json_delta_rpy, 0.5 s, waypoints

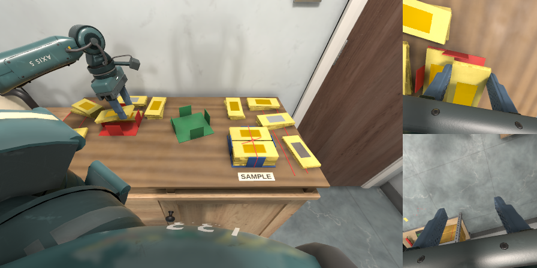R 252 -399 1039, 1 0 -100, 87 50 1, 76. L 321 506 948, 7 -11 -99, -82 -57 1, 55. Base. Head 35 45. Camera 96 46 1281, 58 41 -71, 57 -82 0

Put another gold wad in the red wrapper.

{"right": {"position": {"x": 0.3, "y": 0.3, "z": 0.8}}, "left": {"position": {"x": -3.1, "y": 0.3, "z": -14.7}, "rotation": {"roll": 0.0, "pitch": -0.1, "yaw": 0.0}, "grip": 0.48}, "base": {"forward": -0.4, "left": -0.2, "turn_left": 0.0}}
